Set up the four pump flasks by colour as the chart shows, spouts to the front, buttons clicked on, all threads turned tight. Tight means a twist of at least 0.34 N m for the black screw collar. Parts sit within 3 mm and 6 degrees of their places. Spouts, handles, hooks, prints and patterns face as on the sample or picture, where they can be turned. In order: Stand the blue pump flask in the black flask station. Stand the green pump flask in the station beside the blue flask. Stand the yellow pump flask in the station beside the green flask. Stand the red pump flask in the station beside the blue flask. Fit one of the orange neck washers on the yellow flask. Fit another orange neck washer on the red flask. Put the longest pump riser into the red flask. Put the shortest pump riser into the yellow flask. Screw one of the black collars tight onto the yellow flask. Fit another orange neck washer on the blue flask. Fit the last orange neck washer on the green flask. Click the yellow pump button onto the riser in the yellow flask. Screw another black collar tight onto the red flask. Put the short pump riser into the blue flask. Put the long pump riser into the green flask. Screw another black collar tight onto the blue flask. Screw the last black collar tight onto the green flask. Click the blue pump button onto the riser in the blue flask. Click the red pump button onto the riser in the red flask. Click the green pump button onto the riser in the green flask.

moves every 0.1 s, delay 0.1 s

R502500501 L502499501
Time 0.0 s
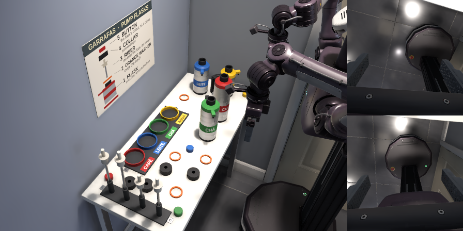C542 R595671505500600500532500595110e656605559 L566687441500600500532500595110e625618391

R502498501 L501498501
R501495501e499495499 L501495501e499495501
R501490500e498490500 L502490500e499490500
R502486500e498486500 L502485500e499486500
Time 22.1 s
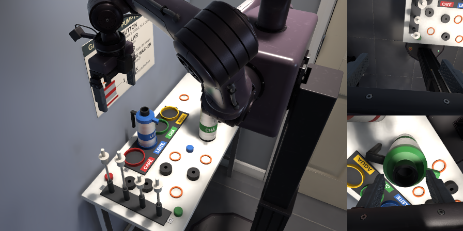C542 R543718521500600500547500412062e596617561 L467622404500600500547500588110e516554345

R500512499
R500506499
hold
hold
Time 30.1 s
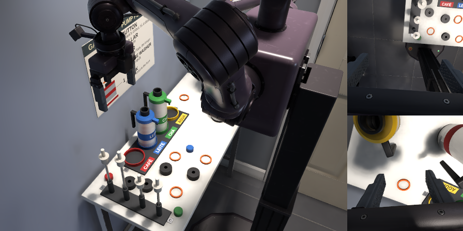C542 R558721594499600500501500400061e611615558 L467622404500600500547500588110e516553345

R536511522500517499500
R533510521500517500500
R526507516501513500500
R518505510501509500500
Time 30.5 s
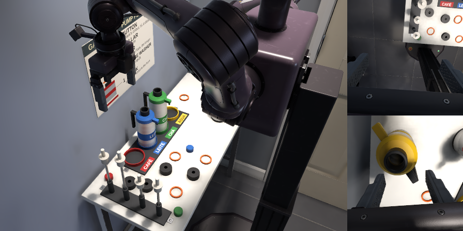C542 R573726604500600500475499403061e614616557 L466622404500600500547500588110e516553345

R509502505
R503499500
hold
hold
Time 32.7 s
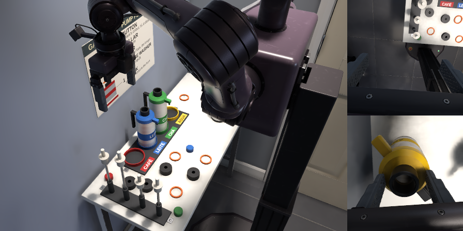C542 R576738606500600500470500405061e608619558 L467622404500600500547500588110e516553345

R500499499500500500460
hold
hold
R501499498500500500460
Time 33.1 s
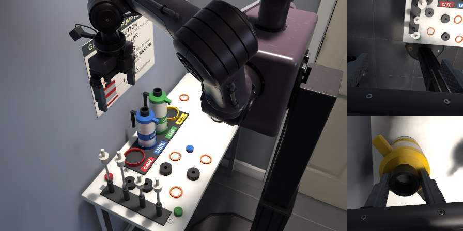C542 R576738606500600500470500405041e608619558 L466622404500600500547500588110e516553345

R501498498500500500490
R501498498500500500490
R500497498500500500490
R500490498
R498482497500501500500
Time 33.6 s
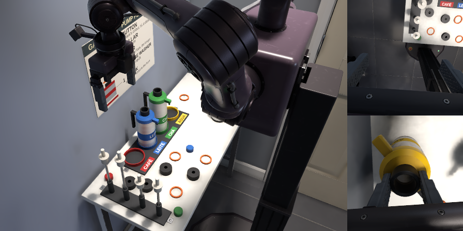C542 R576738605500600500470500405041e608619558 L466622404500600500547500588110e516553345

R488481492501503500500
R476483484501504500500
R465487477500504501500
R457490474499505501500
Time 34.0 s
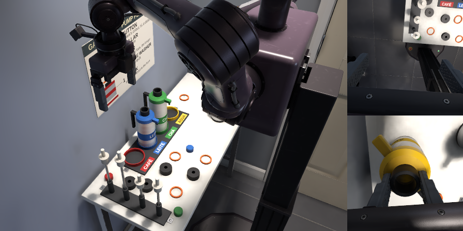C542 R569731601501600501466501406041e611617558 L467622404500600500547500588110e516554344

R455493472500505500500
R455493472500505500500
R456493472499505501500e475499507
R456493472500506501500
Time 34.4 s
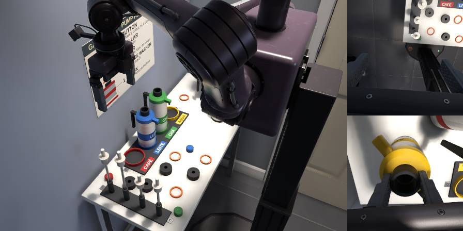C542 R549729590500600500458500409041e604617560 L466623404500600500547500588110e516553345

R456492472500508501500
R455492472500509500500
R455492473500512500500
R454493473500514501500
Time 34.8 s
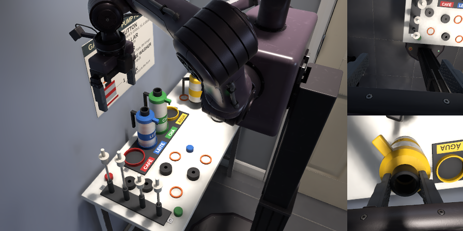C542 R529727578500600500447500415041e592618562 L467622404500600500547500588110e516553344

R455495473500515501500
R456496472500515500500
R457498472500514500500
R459500473500512501500e458506492
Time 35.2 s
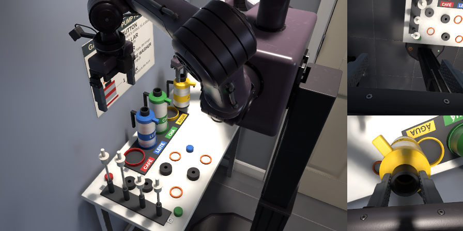C542 R509726566500600500429500429041e576621561 L466622404500600500547500588110e516553344

R467501478500509501500
R478499486500506501500
R491498493
hold
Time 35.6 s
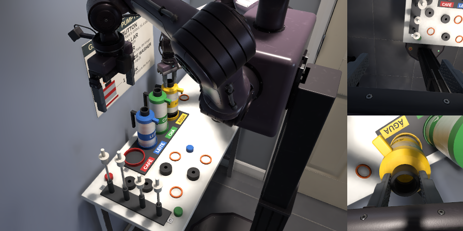C542 R496727558500600500421499439041e563623558 L466623404500600500547500588110e516554344

R502497499501500500500
hold
R500498499500500500500
hold
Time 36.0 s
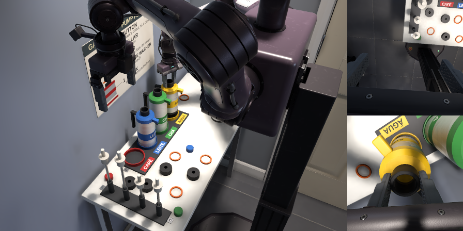C542 R496727558500600500421500439041e562623558 L467622404500600500547500588110e516554344

hold
R501504499500503500500
R502511500500505500500
R502513500500504500500
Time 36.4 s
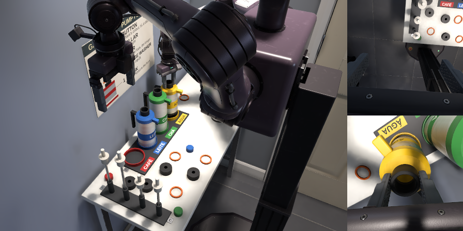C542 R496730558500600500419500441041e562624557 L466623404500600500547500588110e516554344

R502511499
R501510499501501500500
R502509499501502500500
R501504499500507500500
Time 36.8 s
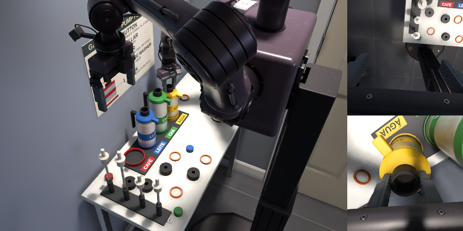C542 R496736558500600500417500444041e560627556 L466622404500600500547500588110e516554344

R501500499500512500500
R502500499500509500500
hold
hold
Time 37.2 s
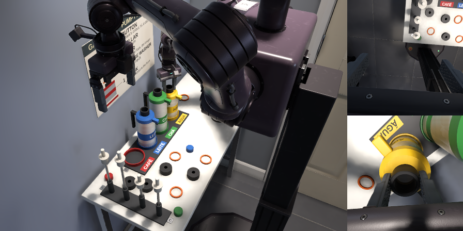C542 R496736558500600500411500455041e560628556 L466623404500600500547500588110e516554344

hold
R501502499500500500515
hold
hold
hold
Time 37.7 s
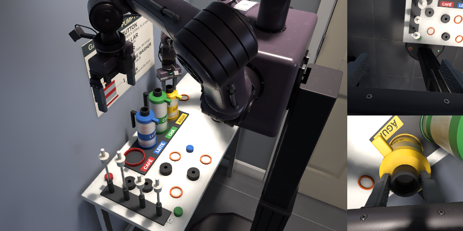C542 R496736558500600500411500455051e560629556 L466623404500600500547500588110e516554344

R501500500
hold
hold
hold
R502491500
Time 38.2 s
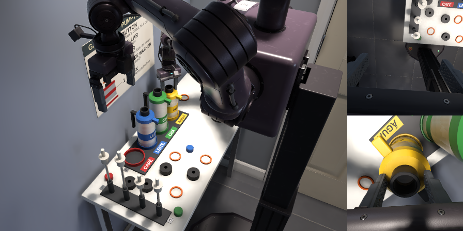C542 R496736558500600500411500455056e560629556 L466623404500600500547500588110e516554344

R502482500500500500506
R502479499500502500500
R505481498500505500500
R510482499500510500500
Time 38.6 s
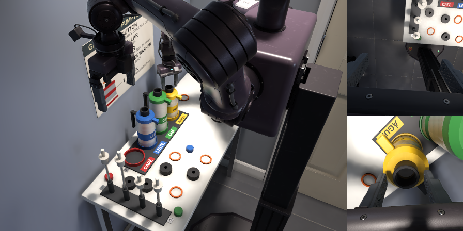C542 R497730558500600500410500457056e562626557 L466623404500600500547500588110e516554344

R516483498500514500500
R524481498500516500500
R532477498500517500500
R537475497500517500500
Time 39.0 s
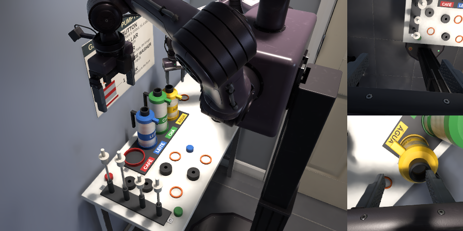C542 R505722558500600500403500477062e571623560 L466623404500600500547500588110e516554344

R540476496500517500500
R541479496500517500500
R541482496500517500500
R542485496499518500500
